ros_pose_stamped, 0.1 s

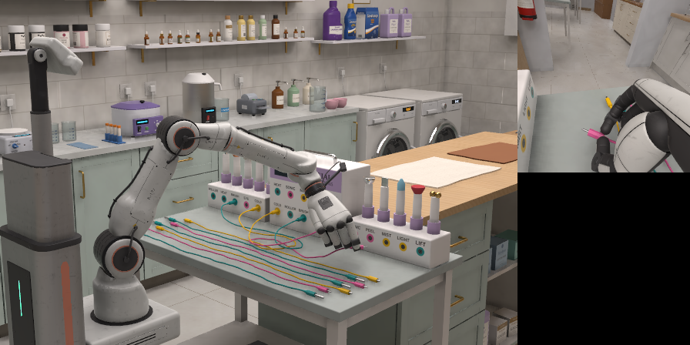R 631 -364 50, 35 -23 -91, -57 -82 -1, 0, tips 24 53 154, 26 80 156, 10 64 89, -14 60 80, -31 59 72. Base. Camera -1011 -1598 746, 69 69 -22, 70 -71 0
pose: {position: {x: 0.6310, y: -0.3641, z: 0.0500}, orientation: {x: 0.932, y: -0.293, z: 0.206, w: 0.061}}
gripper: {position: 0.0000}
thumb: {thumb_x: 0.0241, thumb_y: 0.0528, thumb_z: 0.1543}
index: {index_x: 0.0264, index_y: 0.0799, index_z: 0.1563}
middle: {middle_x: 0.0096, middle_y: 0.0642, middle_z: 0.0894}
ring: {ring_x: -0.0140, ring_y: 0.0602, ring_z: 0.0796}
little: {little_x: -0.0311, little_y: 0.0591, little_z: 0.0722}
base: {forward: 0.0000, left: 0.0000, turn_left: 0.000}

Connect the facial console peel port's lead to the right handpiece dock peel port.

pose: {position: {x: 0.6414, y: -0.3557, z: 0.0530}, orientation: {x: 0.952, y: -0.215, z: 0.212, w: 0.040}}
thumb: {thumb_x: 0.0252, thumb_y: 0.0616, thumb_z: 0.1502}
index: {index_x: 0.0278, index_y: 0.0719, index_z: 0.1516}
ring: {ring_x: -0.0142, ring_y: 0.0605, ring_z: 0.0795}
little: {little_x: -0.0306, little_y: 0.0591, little_z: 0.0720}
